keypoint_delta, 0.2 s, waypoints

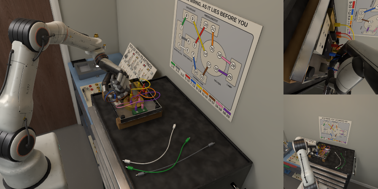R -125 666 845, -8 60 -79, 99 0 -10, 0, tips 23 54 154, 26 78 156, 9 64 89, -15 61 80, -31 59 73. Base. Camera 740, 0 60 80, 100 0 0

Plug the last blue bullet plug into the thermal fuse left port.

R499502500499498500499499500t503509495i502491494m500499507r500500504l501498505 B500500500
